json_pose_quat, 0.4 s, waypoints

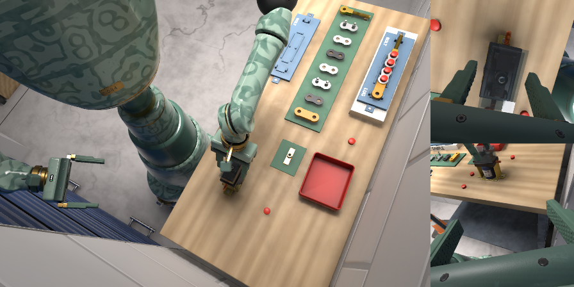R 298 -158 179, 38 82 -42, 90 -43 -3, 110. L 403 189 107, 19 -25 -95, -80 -61 0, 64. Base. Camera 655 156 925, -38 2 -92, 41 90 -15
{"right": {"position": [0.298, -0.158, 0.179], "rotation": [0.297, -0.716, -0.447, -0.447], "gripper": 0.110}, "left": {"position": [0.403, 0.189, 0.107], "rotation": [0.069, 0.885, -0.439, 0.142], "gripper": 0.064}, "base": [0.000, 0.000, 0.000]}

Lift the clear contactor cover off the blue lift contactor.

{"left": {"position": [0.403, 0.189, 0.101], "rotation": [0.069, 0.884, -0.439, 0.143]}, "base": [0.000, 0.000, -0.001]}
